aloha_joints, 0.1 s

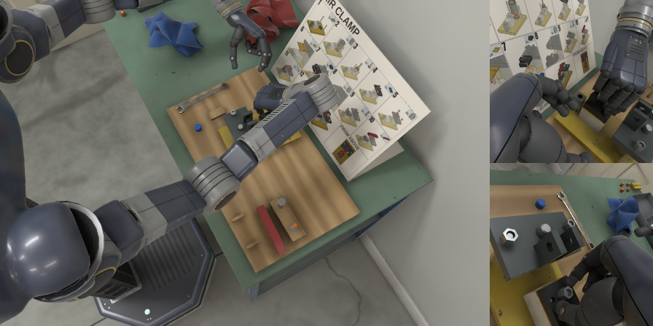R joints -14 58 4 33 33 -98 -108, 553 13 103, 6 4 -100, -52 85 0, 8, tips 15 30 124, 15 64 126, 7 43 72, -9 40 63, -21 39 57. L joints 38 62 -74 43 120 -75 -29, 565 149 159, -46 -62 -64, -80 60 0, 53, tips 15 -13 125, 24 -81 126, 7 -81 126, -10 -40 66, -21 -39 59. Torso joints 697. Base. Camera 267 -411 1049, 16 33 -93, 88 -48 -2
[0.665, 1.088, -1.289, 0.752, 2.102, -1.310, -0.514, 0.55, 0.015, -0.013, 0.125, 0.024, -0.081, 0.126, 0.007, -0.081, 0.126, -0.010, -0.040, 0.066, -0.021, -0.039, 0.059, -0.251, 1.009, 0.067, 0.569, 0.583, -1.718, -1.880, 0.09, 0.015, 0.030, 0.124, 0.015, 0.064, 0.126, 0.007, 0.043, 0.072, -0.009, 0.040, 0.063, -0.021, 0.039, 0.057, 0.697, 0.000, 0.000, 0.000]

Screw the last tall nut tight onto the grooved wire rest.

[0.665, 1.088, -1.289, 0.753, 2.102, -1.310, -0.514, 0.56, 0.015, -0.013, 0.125, 0.024, -0.081, 0.126, 0.007, -0.081, 0.126, -0.010, -0.040, 0.066, -0.021, -0.039, 0.059, -0.253, 1.006, 0.068, 0.573, 0.583, -1.717, -1.877, 0.07, 0.015, 0.032, 0.124, 0.015, 0.060, 0.126, 0.007, 0.043, 0.074, -0.010, 0.040, 0.066, -0.021, 0.040, 0.059, 0.697, 0.000, 0.000, 0.000]
